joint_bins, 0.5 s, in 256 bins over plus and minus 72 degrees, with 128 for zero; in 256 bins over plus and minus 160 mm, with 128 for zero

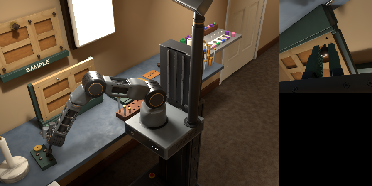R joints 25 59 87 -86 68 -21, 470 -387 919, -26 -91 -34, 90 -35 27, 14. Torso joints 542. Base. Camera 960 883 1964, -56 -61 -56, -71 70 -5

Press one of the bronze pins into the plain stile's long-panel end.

138 132 141 85 138 133 0 128 128 128 128
